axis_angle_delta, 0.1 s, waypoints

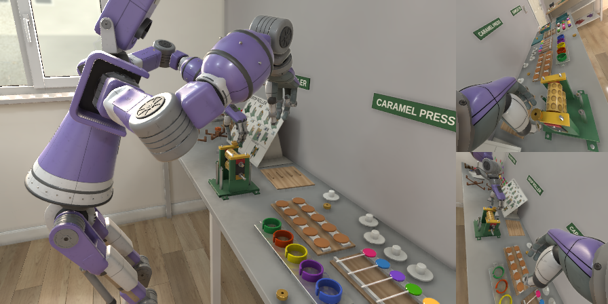R 422 -349 394, 0 0 -100, 76 64 0, 37, tips 15 21 124, 23 73 125, 6 73 125, -10 40 66. L 493 115 188, 0 1 -100, -55 84 1, 34, tips 15 -23 124, 23 -71 126, 6 -71 126, -10 -40 66. Base. Camera 29 -1044 592, 33 88 -35, 94 -35 1

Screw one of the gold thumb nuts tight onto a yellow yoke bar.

right position: 0.0 0.0 0.0; rotation: 0.11 0.04 0.99 0.8; gripper: 3.7; thumb: 0.0 0.0 0.0; index: 0.0 -0.1 0.0; middle: 0.0 0.1 0.0; ring: 0.0 0.0 0.0
left position: 0.0 -0.1 0.0; rotation: -0.01 0.01 1.00 14.4; gripper: 3.3; thumb: 0.0 0.0 0.0; index: 0.0 0.0 0.0; middle: 0.0 0.0 0.0; ring: 0.0 0.1 -0.1
base: 0.0 0.0 0.0
